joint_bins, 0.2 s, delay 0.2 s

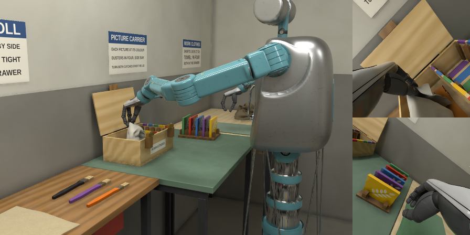R joints -9 38 35 115 56 -75 -2, 394 -470 154, 11 13 -99, 99 -6 10, 17, tips 15 31 125, 21 63 125, 4 62 126. L joints 71 26 -71 73 34 -59 51, 663 158 159, 15 0 -99, -99 3 -15, 0, tips 14 -41 126, 22 -53 126, 2 -51 127. Torso joints 369. Base. Camera -145 1436 465, 41 -89 -18, -91 -42 1

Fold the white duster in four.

128 128 128 129 128 128 128 45 128 128 128 128 128 128 128 128 128 143 137 133 139 158 123 99 1 128 128 128 128 128 128 128 128 128 127 128 128 128
